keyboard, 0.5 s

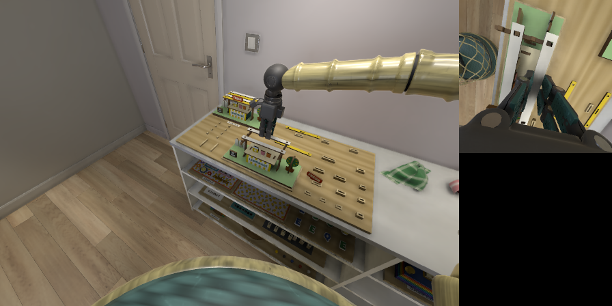R 159 457 599, 0 100 0, 54 0 84, 18. Base. Head 9 44. Camera 630, 0 69 72, 100 0 0

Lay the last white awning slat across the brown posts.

> f6 x10
